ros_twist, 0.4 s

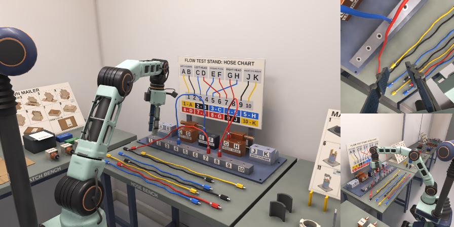R 522 180 133, -14 7 -99, -50 -87 1, 48. Base. Camera -340 -709 572, 71 64 -29, 66 -75 -4

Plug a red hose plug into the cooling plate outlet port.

twist: {linear: {x: -0.008, y: 0.234, z: -0.067}, angular: {x: 0.49, y: 0.58, z: -0.72}}
gripper: {position: 0.048}
cmd_vel: {linear: {x: 0.000, y: 0.000}, angular: {z: 0.000}}
